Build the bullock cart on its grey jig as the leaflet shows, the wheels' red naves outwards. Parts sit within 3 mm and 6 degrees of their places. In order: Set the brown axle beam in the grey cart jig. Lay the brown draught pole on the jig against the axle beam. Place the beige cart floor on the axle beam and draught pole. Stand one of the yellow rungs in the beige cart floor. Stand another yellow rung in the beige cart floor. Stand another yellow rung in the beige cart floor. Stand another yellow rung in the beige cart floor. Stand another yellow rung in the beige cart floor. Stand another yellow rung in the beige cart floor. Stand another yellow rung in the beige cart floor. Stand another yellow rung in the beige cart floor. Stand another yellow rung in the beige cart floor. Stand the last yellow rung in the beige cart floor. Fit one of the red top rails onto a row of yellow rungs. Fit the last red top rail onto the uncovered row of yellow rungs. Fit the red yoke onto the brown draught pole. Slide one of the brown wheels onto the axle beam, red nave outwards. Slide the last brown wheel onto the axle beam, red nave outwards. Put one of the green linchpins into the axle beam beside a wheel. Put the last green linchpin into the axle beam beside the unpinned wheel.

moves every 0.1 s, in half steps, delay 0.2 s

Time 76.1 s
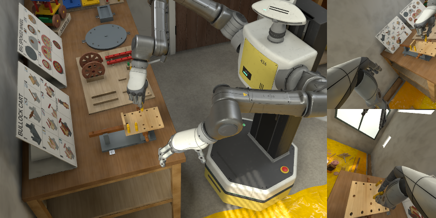C548 R468751478499600496473496404001t516537634i518561635m507549568r489547560e493682590 L506722399500600500600500495104t509510633i525388635m507387635r489387631e616684418

R507520462e496514456
R501524488e496512480
R501522502
R500516504
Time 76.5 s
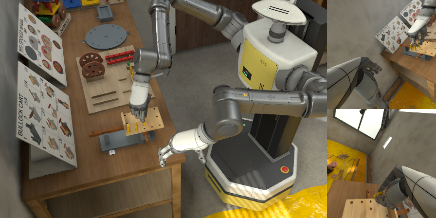C548 R470755468498600496473495404001t516537634i518561635m507549568r489547560e493684580 L506722399500600500600500495104t509510633i525388635m507387635r489387631e616683418

R501508502
R501504502
hold
Rt502510497i501493498m500500499
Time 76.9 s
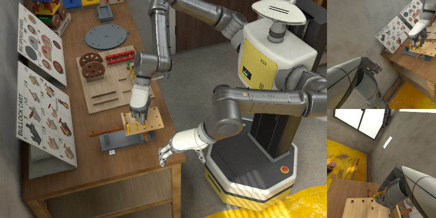C548 R470757468498600495473495404001t516537634i518561635m507549568r489547560e493685579 L506722399500600500600500495104t509510633i525388635m507387635r489387631e616684418

hold
hold
hold
R501498506
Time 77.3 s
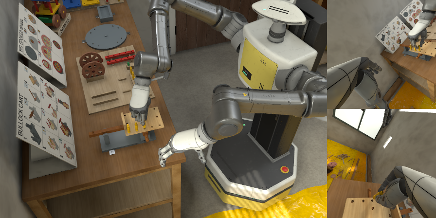C548 R470757468498600495473495404001t517538634i518562635m507549567r489547560e493685579 L506722399500600500600500495104t509510633i525388635m507387635r489387631e616684418

hold
hold
hold
hold
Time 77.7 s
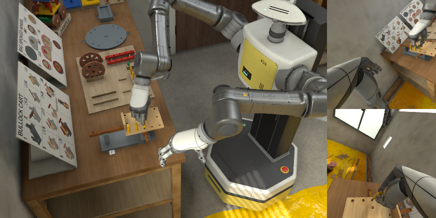C548 R470757468498600495473495404001t517538634i518562635m507549567r489547560e493685580 L506722399500600500600500495104t509510633i525388635m507387635r489387631e616684418

R500500504503500501500
R500504504
R502508504
R502512504
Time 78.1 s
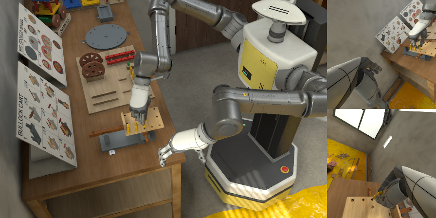C548 R469758468498600496473496404001t517538634i518562635m507549567r489547560e493685579 L506722399500600500600500495104t509510633i525388635m507387635r489387631e616684418

R502512504
R501514502
R501512502
R502508504
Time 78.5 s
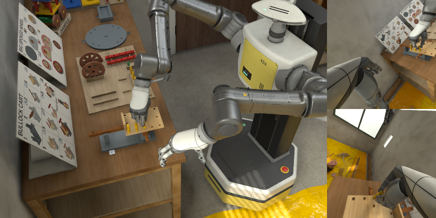C548 R469761468498600497473496404001t517538634i518562635m507549567r489547560e492686579 L506722399500600500600500495104t509510633i525388635m507387635r489387631e616684418

hold
R502498504
hold
Rt501506498i500493498
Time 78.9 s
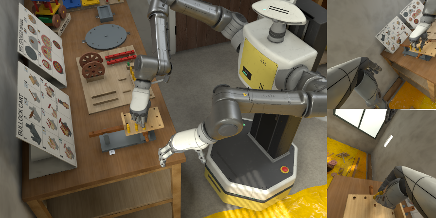C548 R469762468498600496473496404001t517539634i518562635m507549567r489547560e492686579 L506722399500600500600500495104t509510633i525388635m507387635r489387631e616684418

Rt501502499i500498499
Rt500499500i500501500
hold
Ri500501500
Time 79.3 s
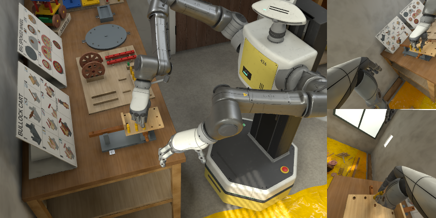C548 R469762468498600496473496404002t516537634i518563635m507549567r489547560e492686579 L506722399500600500600500495104t509510633i525388635m507387635r489387631e616684418

Rt500499500i500501500
Rt500497500i500503500
Rt499494500i499506500m500499503r500499503
Rm500499505r500499506
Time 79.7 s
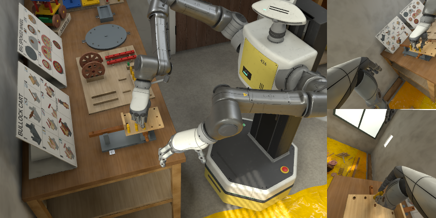C548 R469762468498600496473496404005t516536634i518564636m507549567r489547560e492686579 L506722399500600500600500495104t509510633i525388635m507387635r489387631e616684418

Rm500499509r500499506
Ri499501500m500500505r500499506
R501486502m500501504r500499505
R502472504m500500502r500498504
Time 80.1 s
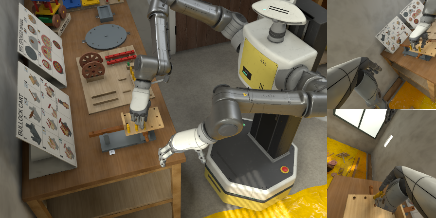C548 R469762468498600496473496404012t515531634i517570636m507547575r489545567e492686579 L506722399500600500600500495104t509510633i525388635m507387635r489387631e616684418

R502452510m500500502e508486508
R502438519m500500502e510480517
R500430544m500500502e508478542
R499432571m500500502e508482567
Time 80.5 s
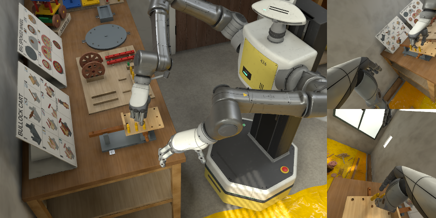C548 R470753470498600496473496404012t515531634i517570636m507548577r489543571e494683582 L506722399500600500600500495104t509510633i525388635m507387635r489387631e616684418

R496448600m500500502e507488593
R495466622499500498500m500500502e508496612
R496486633e512506621
R497504637e514518621
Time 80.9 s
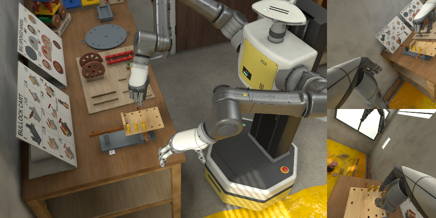C548 R469742489497600495473495404012t515531634i517570636m507547580r489543571e496679601 L506722399500600500600500495104t509510633i525388635m507387635r489387631e616683418

R498516632e517528617
R498526632501498497500e522536613
R498538628e526542607
R497550626e530546601
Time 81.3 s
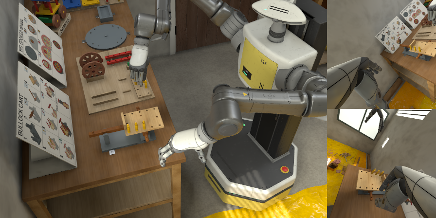C548 R468745516498600495473494404012t515531634i517570636m507547580r489543571e501684628 L506722400500600500600500495104t509510633i525388635m507387635r489387631e616684418

R498564619e530548592
R498574608e529552579
R499582581e520542555
R501586552e506532528
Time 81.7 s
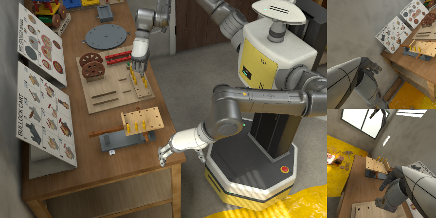C548 R467757541498600494474494404012t515531634i517570636m507547580r489543571e508695649 L506722400500600500600500495104t509510633i525388635m507387635r489387631e615684418

R502580523e492524508
R501568508500500500500e486516493
R503550501
R504534500
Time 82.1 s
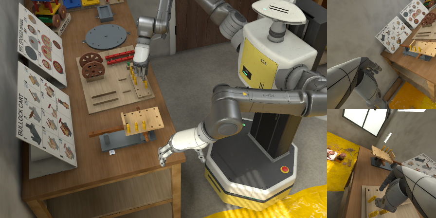C548 R467774548499600495474495404012t515531634i517570636m507547580r489543571e508700652 L506722400500600500600500495104t509510633i525388635m507387635r489387631e615684418

R503524501
R503516501
R502508499
hold
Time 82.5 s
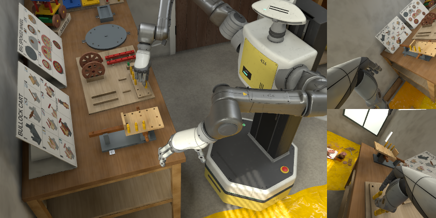C548 R467781548499600495474495404012t515531634i517570636m507547580r489543571e507702652 L506722400500600500600500495104t509510633i525388635m507387635r489387631e615684418

hold
hold
hold
hold
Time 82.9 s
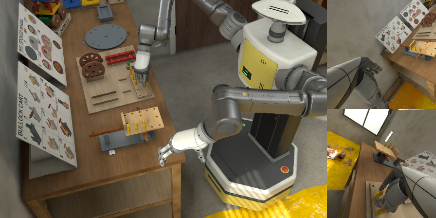C548 R467781548499600495474495404012t515531634i517570636m507547580r489543571e506702651 L506722400500600500600500495104t509510633i525388635m507387635r489387631e615684418

R502498499
hold
hold
hold
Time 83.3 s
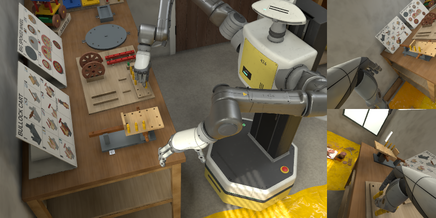C548 R467781548499600495474495404012t515531634i517570636m507547580r489543571e506702651 L506722400500600500600500495104t509510633i525388635m507387635r489387631e615684418

Rt500503500i500496500
Rt500504500i500494500
hold
Rt501503501i501494500
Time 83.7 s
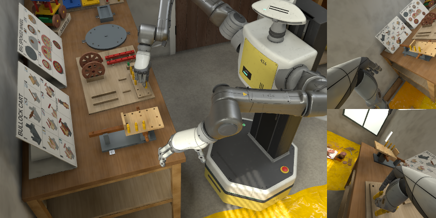C548 R467781548499600495474495404008t516533634i517567636m507547580r489543571e506702651 L506722400500600500600500495104t509510633i525388635m507387635r489387631e615684418

Rt501503501i501494500
Rt501504500i501494500
Ri500496500
Rt501506498i501495498m500500499
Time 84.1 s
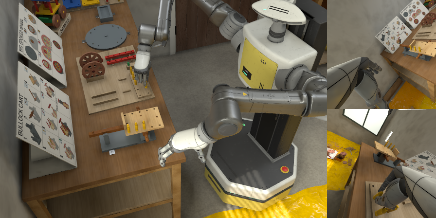C548 R467781548499600495474495404003t516536635i517561636m507547580r489543571e506702651 L506722400500600500600500495104t509510633i525388635m507387635r489387631e615684418

Rt501509497i502490496m500500496r500501497
Rt501511496i502489495r500500497
Rt501511497i502489496m500500497r500500497
Rt501511497m500500497r500500497
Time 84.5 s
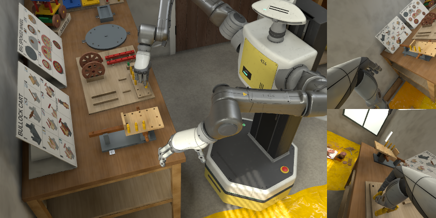C548 R467781548499600495474495404001t516537634i518560636m507547577r489544569e506702651 L506722400500600500600500495104t509510633i525388635m507387635r489387631e615684418

Rt501511497m500500497r500500497
Rt501511497m500500497r500500497
Rt501510497m500500497r500501497
hold
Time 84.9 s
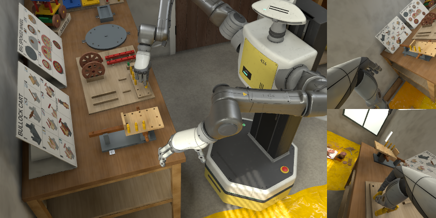C548 R467781548499600495474495404000t516537634i518560636m507548574r489543565e506702651 L506722400500600500600500495104t509510633i525388635m507387635r489387631e615684418

Rt501510497m500500497r500501497
hold
Rt501510497m500500497r500501498
Rt500505499i500494498m500500499r500501500
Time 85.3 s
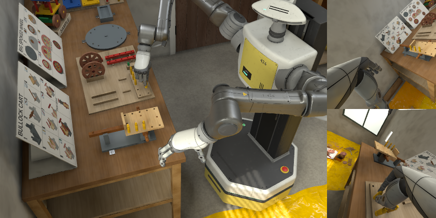C548 R467781548499600495474495404000t516537634i518560636m507548570r489545562e506702651 L506722400500600500600500495104t509510633i525388635m507387635r489387631e615684418

Rt500499500i500499500m500500501r500500501
Ri500501500m500500502
Rr500499501
Rt500500499i500501500
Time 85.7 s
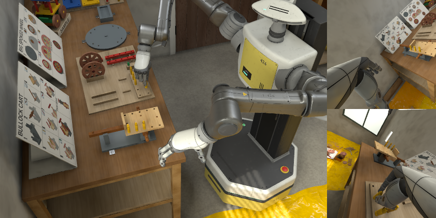C548 R467781548499600495474495404003t516536634i518561636m507548570r489545562e506702651 L506722400500600500600500495104t509510633i525388635m507387635r489387631e615684418

Rt500499500i500501500
Rt499495500i499505500m500500501r500500501
Rt499494500i499509499m500499504r500499504
Ri499507499m500499506r500499506
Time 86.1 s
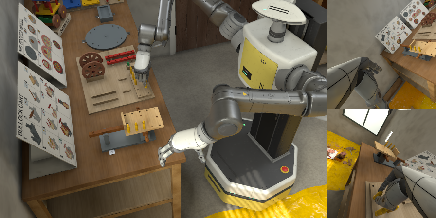C548 R467781548499600495474495404005t516534634i518563636m507548571r489545563e506702651 L506722400500600500600500495104t509510633i525388635m507387635r489387631e615684418

Rt500499500i499504500m500500506r500499506
Rm500500505r500500504
Rr500500503
hold
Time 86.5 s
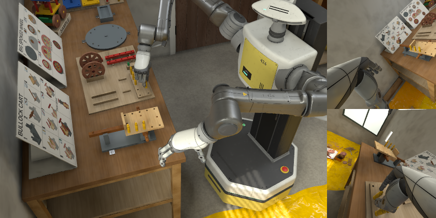C548 R467781548499600495474495404012t515530634i517571636m507547578r489543569e506702651 L506722400500600500600500495104t509510633i525388635m507387635r489387631e615684418

hold
R504498500t500503500i500496500
R505498502t501505500i501494500
R505498502i501494500
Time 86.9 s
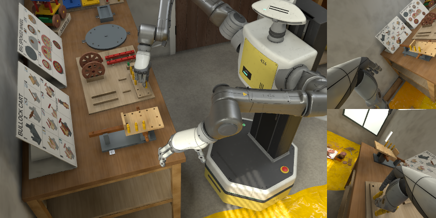C548 R467781548499600495474495404011t515531634i517570636m507547580r489543571e506702651 L506722400500600500600500495104t509510633i525388635m507387635r489387631e615684418

Rt501504500i501494500
Rt500504500i500494500
Ri500494500
Rt500500499i500497499
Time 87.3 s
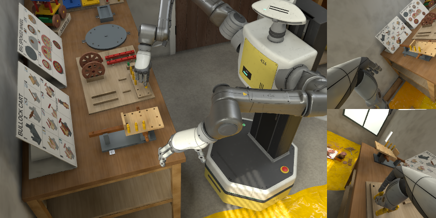C548 R468781548499600495474495404002t516536634i517563636m507547580r489543571e507702652 L506722400500600500600500495104t509510633i525388635m507387635r489387631e615684418

Rt500504498i501494497m499500499r500500499
Rt501510497i502491496m500500497r500500497
Rt501511497i502491497m500500496
Rt501508498i501494498m500500498
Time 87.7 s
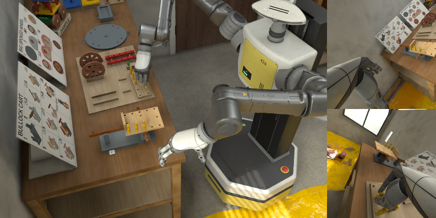C548 R468781548499600495474495404001t516536634i518560635m507547579r489543570e507702652 L506722400500600500600500495104t509510633i525388635m507387635r489387631e615684418

Rt500502499i500498499m500500501r500500501
Rt500498500i499500500m500500502r500500502
Rm500500502
Rt500498500i500501500
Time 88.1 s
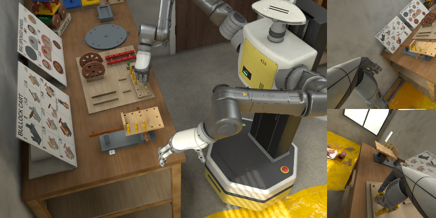C548 R468781548499600495474495404002t516536634i517561635m507547578r489543569e507702652 L506722400500600500600500495104t509510633i525388635m507387635r489387631e615684418

hold
Rt500497500i500503500
Rt499495500i499507500m500500501
Rt499496500i499507500r500500501
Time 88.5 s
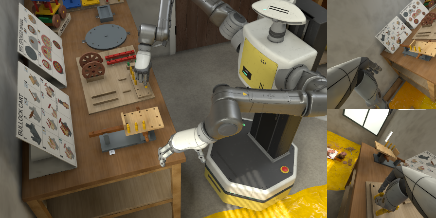C548 R468781548499600495474495404005t516534634i517562635m507547579r489543570e507702652 L506722400500600500600500495104t509510633i525388635m507387635r489387631e615684418

Rt500498500i499506500
Rt500501500
hold
hold
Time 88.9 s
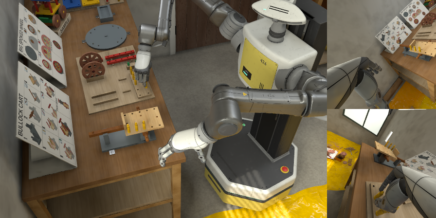C548 R468781548499600495474495404012t515530634i517569635m507547580r489543571e507702652 L506722400500600500600500495104t509510633i525388635m507387635r489387631e615684418

R500498500t500503500i500497500
Rt500504500i500495500
hold
Rt501503500i501495500
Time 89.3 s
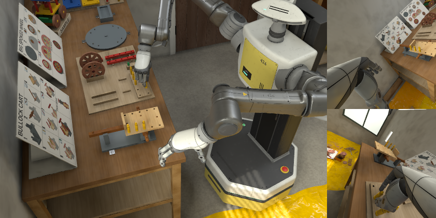C548 R468781548499600495474495404008t516533634i517568636m507547580r489543571e506702652 L506722400500600500600500495104t509510633i525388635m507387635r489387631e615684418

Rt501503500i501495500
Ri500495500
Rt500503501i500495500
Rt500501500i500497499
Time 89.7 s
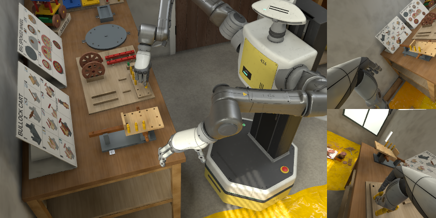C548 R468781548499600495474495404002t516536634i517562636m507547580r489543571e506702652 L506722400500600500600500495104t509510633i525388635m507387635r489387631e615684418

R501500502t500506498i501494497m500500498r500500498
Rt501510496i502491496m500500496r500500497
R501496502t501510497r500500497
R502486499t501510497i502491497m500500497r500500497
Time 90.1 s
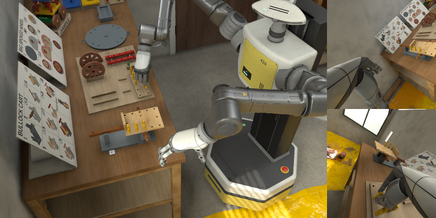C548 R467781548499600495474495404001t516537634i517560635m507547578r489543569e506702652 L506722400500600500600500495104t509510633i525388635m507387635r489387631e615684418

R502474499t500509497i501491497m500500497r500500497
R503462501t501509497m500500497r500500497
R504454498t501509497m500500497r500501497
R505446482t500509497m500500497r500501497
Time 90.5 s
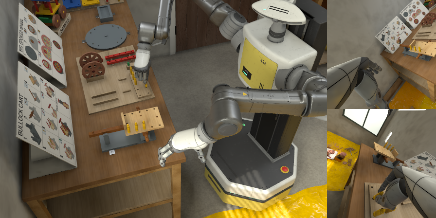C548 R467776548499600495474494404000t516537634i518561635m507547574r489543566e508701652 L506722400500600500600500495104t509510633i525388635m507387635r489387631e615684418

R506440460t501509497m500500497r500501497
R511438425t500509497m500500497r500501497e471462441
R516442394t500509498m500500497e461450412
R519448376e456450392
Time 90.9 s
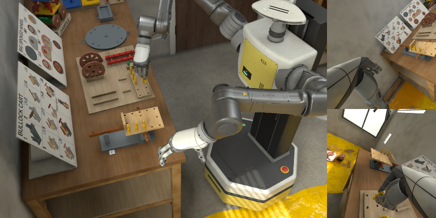C548 R468764540499600495474494404000t516537633i517560635m507547570r489545562e506696647 L506722400500600500600500495104t509510633i525388635m507387635r489387631e615684418

R519456371t500509497m500501498r500502499e459458387
R518464369t500509497e464464380
R520470368t500509497e471468375
R520474368t500509497e477476375
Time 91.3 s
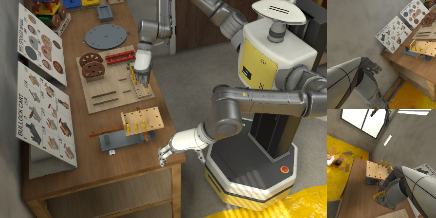C548 R472755512499600496474496404001t516537634i517560635m507548568r489547560e498686624 L506722400500600500600500495104t509510633i525388635m507387635r489387631e615684418

R520480368t500509497e482484372
R517488372t500509497e488492374
R516496383t500509497e492500383
R513508411t500509497
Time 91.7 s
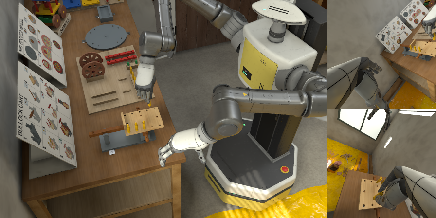C548 R476751481499600496474496404001t516537633i517560635m507549568r489547560e494681597 L506722399500600500600500495104t509510633i525388635m507387635r489387631e616684418

R508518444t500509497
R503524477t500509498
R500524496t500509498
R499518503t500509498
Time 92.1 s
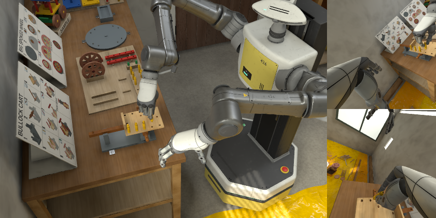C548 R478754470499600496474496404001t516537633i517560635m507549568r489547560e493683583 L506722399500600500600500495104t509510633i525388635m507387635r489387631e616683418

R502512504t500509497
R502508504t500509497
Rt500509497
Rt500509497
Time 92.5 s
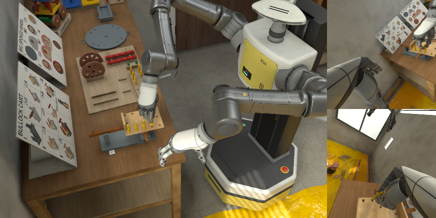C548 R478757470499600495474495404001t516537634i517560635m507549568r489547560e492685583 L506722399500600500600500495104t509510633i525388635m507387635r489387631e616684418

Rt500509497
Rt500509497
Rt500509497
R500498504t500509497
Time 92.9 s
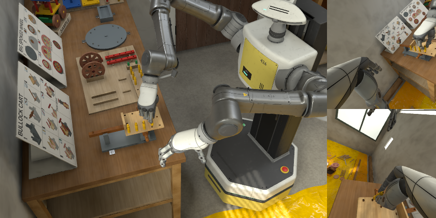C548 R477758470499600495474495404001t516537634i517560635m507549568r489547560e492685583 L506722399500600500600500495104t509510633i525388635m507387635r489387631e616684418

Rt500509497
Rt500509497
R502498504t500509498
Rt500509498
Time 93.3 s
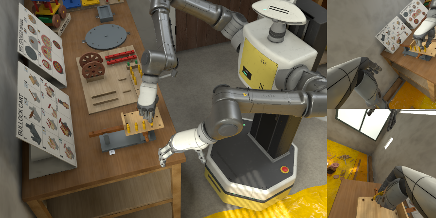C548 R477758470499600495474495404001t516537633i517560635m507549568r489547560e492685583 L506722399500600500600500495104t509510633i525388635m507387635r489387631e616684418

Rt500509498
R502502504t500510497
R503506501503500501500t500510497
R503510501505500502500t500510497
